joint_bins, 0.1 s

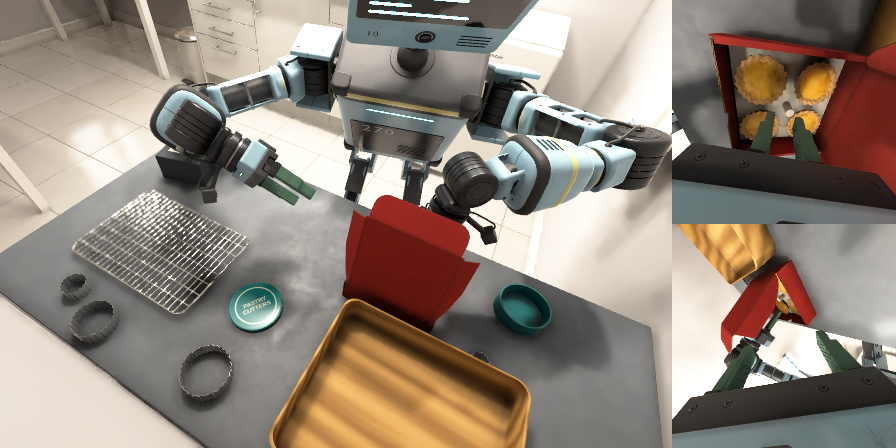R joints 115 49 -57 94 127 -75 -108, 547 -148 186, -4 85 -53, -46 -49 -74, 86. L joints 144 33 -100 103 -81 71 138, 551 89 74, 18 -22 -96, 91 -34 24, 26. Torso joints 246. Base. Camera 982 3 628, -65 -12 -75, -24 97 6

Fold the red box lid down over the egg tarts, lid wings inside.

131 120 125 121 127 125 133 213 131 137 131 136 130 129 128 0 128 128 128 128
